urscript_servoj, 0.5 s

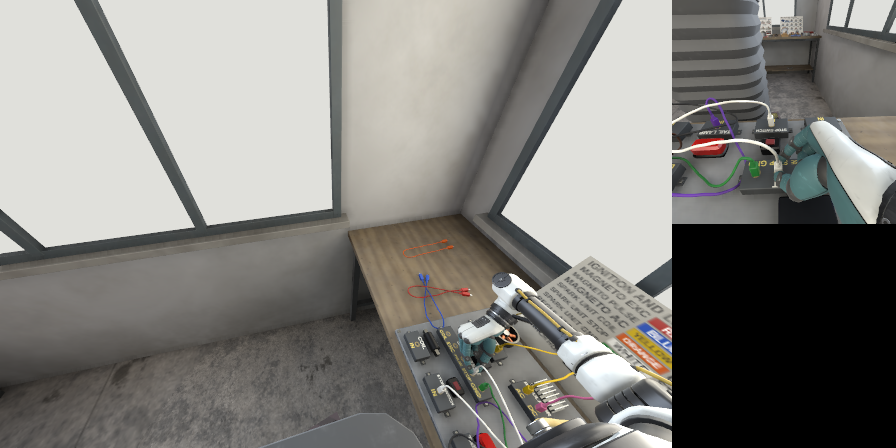R joints -7 57 77 103 -102 -68, 205 -449 56, -56 23 -80, 36 93 2, 0, tips 13 37 123, 19 57 125, 7 45 63, -10 43 56, -22 42 51. Torso joints 442. Base. Camera 83 -41 738, 75 -19 -63, -25 -97 -1
servoj([-0.1164, 1.0013, 1.3496, 1.8031, -1.7776, -1.1881])
rq_move(255)
set_thumb([0.013, 0.037, 0.123])
set_index([0.019, 0.057, 0.125])
set_middle([0.007, 0.045, 0.063])
set_ring([-0.010, 0.043, 0.056])
set_little([-0.022, 0.042, 0.051])
set_torso([0.442])
set_base([0.000, 0.000, 0.0000])

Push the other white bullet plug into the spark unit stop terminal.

servoj([-0.1134, 1.0005, 1.3461, 1.8011, -1.7787, -1.1903])
rq_move(222)
set_thumb([0.015, 0.028, 0.124])
set_index([0.021, 0.067, 0.126])
set_middle([0.007, 0.044, 0.068])
set_ring([-0.010, 0.041, 0.060])
set_little([-0.021, 0.041, 0.055])
set_base([0.000, 0.000, 0.0002])
